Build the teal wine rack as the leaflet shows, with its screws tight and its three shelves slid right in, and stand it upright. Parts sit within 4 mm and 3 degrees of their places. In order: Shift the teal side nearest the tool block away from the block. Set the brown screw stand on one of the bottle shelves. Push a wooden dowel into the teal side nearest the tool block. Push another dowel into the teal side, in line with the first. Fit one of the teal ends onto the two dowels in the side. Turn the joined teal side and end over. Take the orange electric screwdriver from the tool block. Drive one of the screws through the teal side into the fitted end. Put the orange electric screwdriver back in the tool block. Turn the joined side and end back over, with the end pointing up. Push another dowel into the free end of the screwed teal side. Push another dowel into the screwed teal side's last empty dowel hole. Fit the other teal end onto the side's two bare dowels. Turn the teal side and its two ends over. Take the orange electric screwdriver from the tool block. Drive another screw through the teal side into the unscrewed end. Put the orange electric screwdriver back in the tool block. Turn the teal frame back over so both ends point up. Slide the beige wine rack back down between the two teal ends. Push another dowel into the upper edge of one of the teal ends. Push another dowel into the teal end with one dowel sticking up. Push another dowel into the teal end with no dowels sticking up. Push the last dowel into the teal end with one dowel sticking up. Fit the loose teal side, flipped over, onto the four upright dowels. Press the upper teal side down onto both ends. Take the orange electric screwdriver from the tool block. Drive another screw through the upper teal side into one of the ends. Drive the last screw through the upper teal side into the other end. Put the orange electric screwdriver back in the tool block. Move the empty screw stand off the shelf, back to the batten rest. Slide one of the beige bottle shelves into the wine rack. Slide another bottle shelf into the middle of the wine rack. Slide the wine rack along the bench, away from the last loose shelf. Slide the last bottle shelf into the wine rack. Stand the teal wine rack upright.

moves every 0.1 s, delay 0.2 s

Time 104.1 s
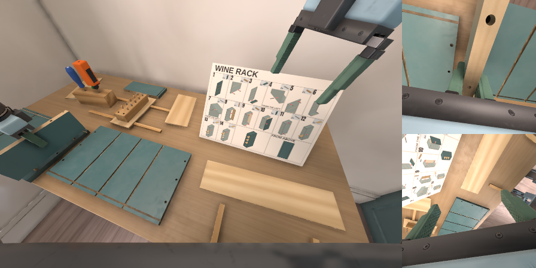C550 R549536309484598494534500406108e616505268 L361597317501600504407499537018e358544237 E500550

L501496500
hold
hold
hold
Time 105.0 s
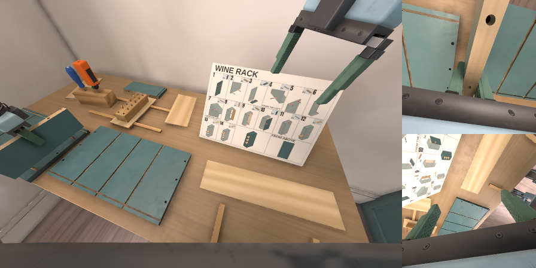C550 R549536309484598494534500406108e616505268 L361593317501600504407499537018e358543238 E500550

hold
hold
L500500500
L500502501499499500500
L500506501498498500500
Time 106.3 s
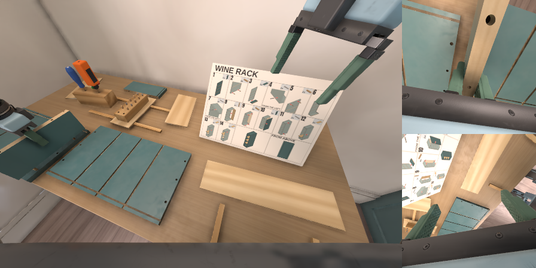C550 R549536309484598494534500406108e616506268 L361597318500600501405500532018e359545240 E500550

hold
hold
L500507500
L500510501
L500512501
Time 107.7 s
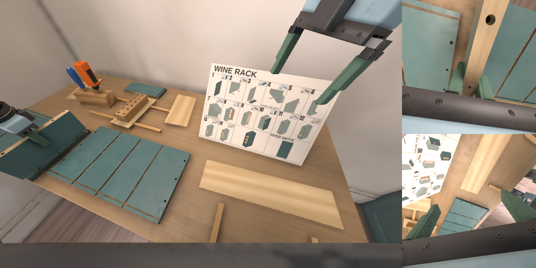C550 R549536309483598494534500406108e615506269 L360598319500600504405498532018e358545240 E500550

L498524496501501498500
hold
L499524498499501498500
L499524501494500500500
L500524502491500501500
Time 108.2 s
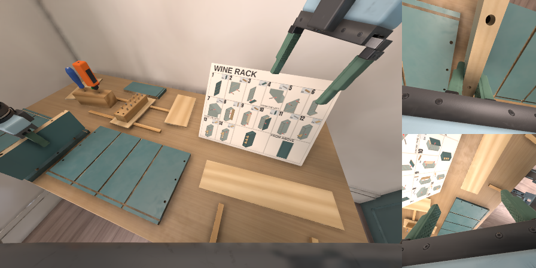C550 R549536309483598494534500406108e615506268 L360598319499600505405498532018e358545239 E500550

L500524502490500502500
L500524502491500502500
L500525502
L499525501497500500500
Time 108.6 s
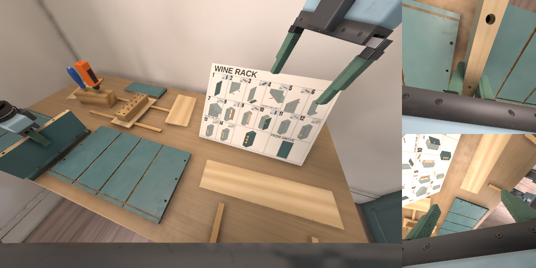C550 R549536309483598494534501406108e615506269 L360598320499600501405498532018e359546243 E500550

L498524498502501498500
L498524497505501496500
L498524496505501496500
L497523496504500497500
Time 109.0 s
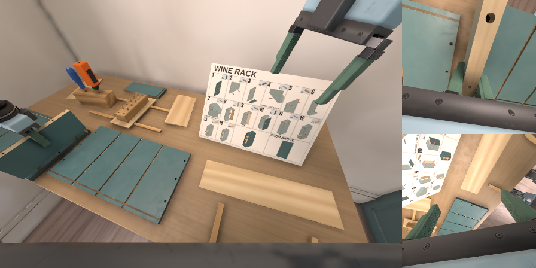C550 R549536309483598494534500406108e615506268 L360598319499600502405498532017e358545240 E500550

L497524496
L497524497499500499500
L498524500493500501500
L498524501490500502500
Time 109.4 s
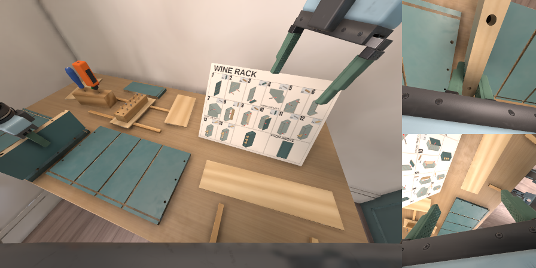C550 R549536309483598494534500406108e615506268 L361599319500600506405498532018e358545239 E500550

L498525501489500503500
L498525501
L499525501493500502500
L498525498496500501500
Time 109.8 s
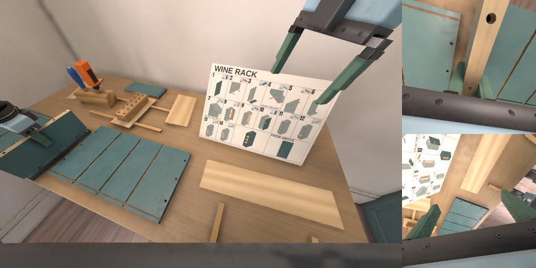C550 R549536309483598494534501406108e615506269 L361599320499600501405499533017e359546243 E500550

L496525495501500498500
L496525494504500497500
L496525494505500497500
hold
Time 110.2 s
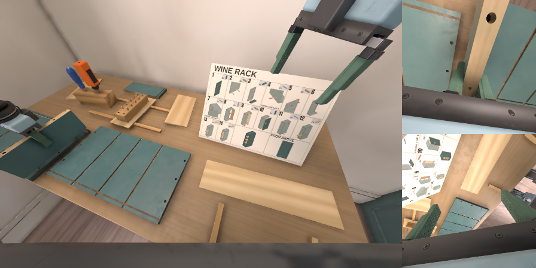C550 R549536309483598494534500406108e615506268 L360599319499600502405498532018e358546241 E500550

L497523497498500498500
L497524497496500499500
L497524497
L497524497495500500500
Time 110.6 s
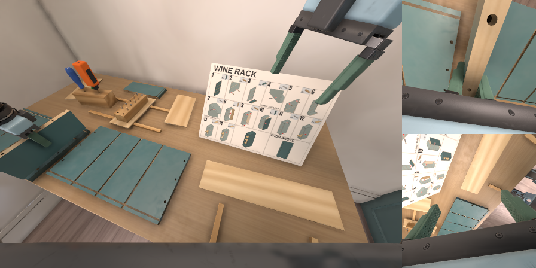C550 R549536309483598494534500406108e615506268 L361599319500600505405498532018e358546240 E500550

hold
hold
hold
L497519497496500500500
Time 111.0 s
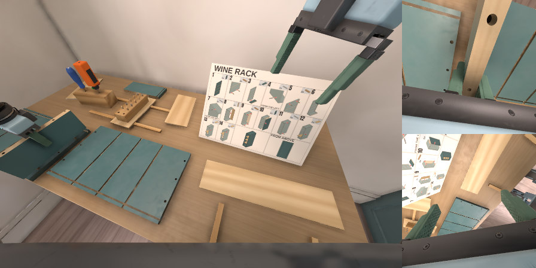C550 R549536309483598494534500406108e615506268 L361599320500600505405499532018e358546240 E500550

L498513497498500500500
L498507498499500500500
L499502498500500500500
L499501498
hold
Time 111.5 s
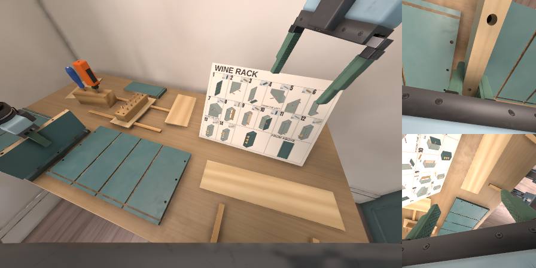C550 R549536309484598494534500406108e616505268 L361599319500600505405499532018e359546239 E500550

hold
hold
L499499500
L499497500
hold
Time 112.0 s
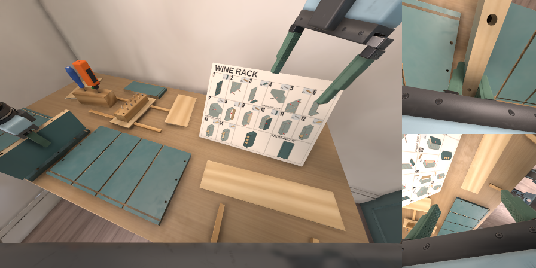C550 R549536309484598494534500406108e616505268 L361599318500600505405499533018e359545238 E500550

L501498500
hold
hold
L500497500
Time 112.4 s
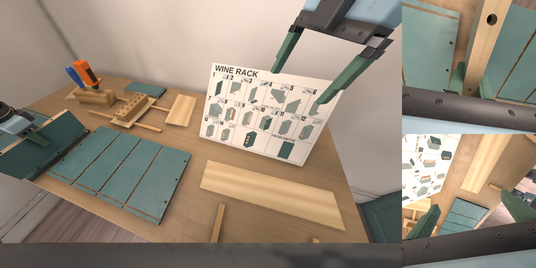C550 R549536309484598494534500406108e616505268 L361598318500600505405499532018e359545238 E500550

L500496500
L500496500
hold
hold
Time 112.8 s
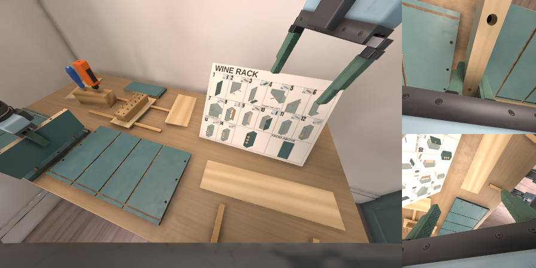C550 R549536309484598494534500406108e616505268 L361597318500600505405499532018e359545238 E500550

hold
L500495500
L500491500
L500489500
L501490500
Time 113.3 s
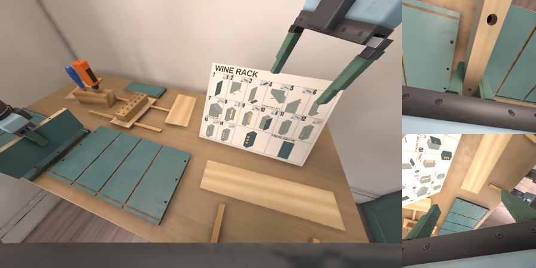C550 R549536309484598494534500406108e616505268 L361596318500600505405499532018e359545239 E500550

L501493500
hold
hold
hold
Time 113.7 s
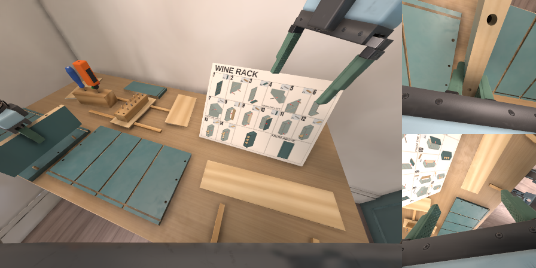C550 R549536309484598494534500406108e616505268 L361593318500600505405499532018e359544239 E500550

L500501500
L500503501499500500500
L499506501498499500500
L499509501497499500500
L500510501
L501508501499500500500
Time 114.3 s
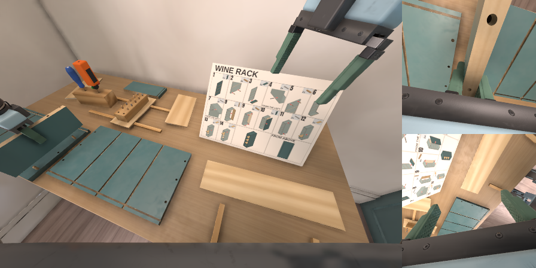C550 R549536309484598494534500406108e616505268 L361595319500600503405499532018e359545240 E500550

L500506500
L500506500
L500505500
L500506500
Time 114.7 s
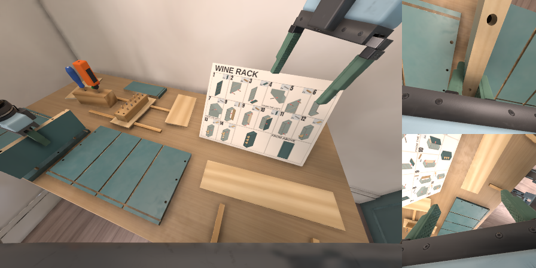C550 R549536309484598494534500406108e616506268 L361599319501600502405500532018e359546241 E500550

hold
hold
L500507501
L500509501
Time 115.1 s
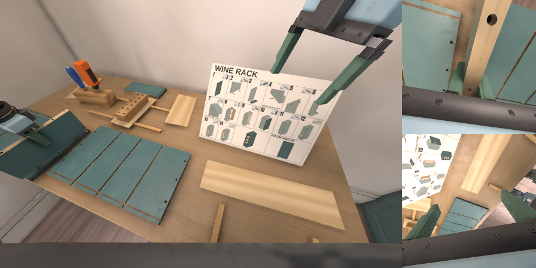C550 R549536309483598494534500406108e616506268 L361599319501600503405500532018e359546240 E500550

L500512501
L500515500
L500518500
L500521500
L500523500
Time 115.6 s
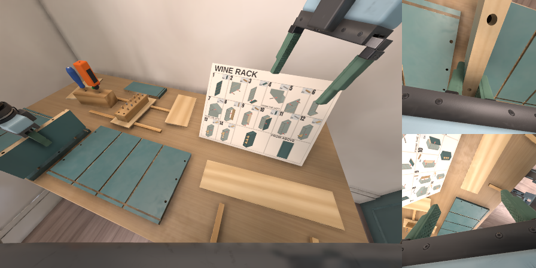C550 R549536309483598494534500406108e615506268 L361599320501600505405499532018e359546241 E500550

L500525500
hold
hold
L499525499497500499500
